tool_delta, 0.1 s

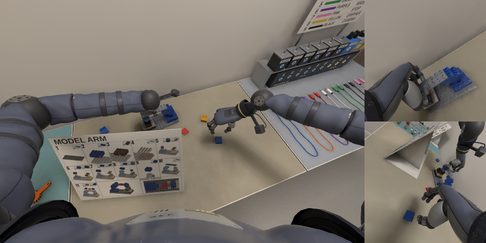R 167 589 331, 0 100 0, -100 0 5, 42, tips 15 18 124, 24 75 126, 7 75 125, -10 40 66, -21 39 60. L -139 584 436, 0 100 0, 41 0 -91, 8, tips 17 -31 106, 18 -62 108, 6 -45 63, -10 -43 57, -22 -42 52. Base. Head 2 57. Camera 692, 0 84 54, 100 0 0

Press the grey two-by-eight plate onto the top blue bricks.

R500500500t500499500i500500500m500500500r500500500l500500500 L499500502500500500492t500494497i502508496m500501499r500500499l500500499
